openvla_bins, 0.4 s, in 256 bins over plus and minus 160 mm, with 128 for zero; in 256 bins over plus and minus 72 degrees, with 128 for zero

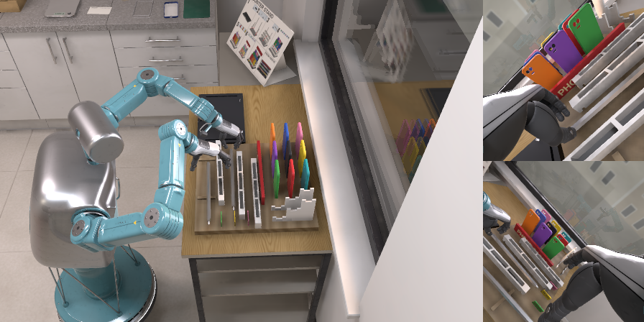R -109 17 1583, 0 67 75, 98 -14 12, 96, tips 15 -12 123, 21 106 124, 4 106 125. L -44 -63 1927, 0 67 75, -100 4 -3, 23, tips 15 -27 124, 21 -66 125, 4 -66 125. Base. Camera 1466, 0 -67 -75

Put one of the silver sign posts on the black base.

128 128 128 128 128 128 255 128 128 128 128 128 128 128 128 128 128 135 137 128 128 128 63 128 128 128 128 128 128 128 128 128 128 128 128
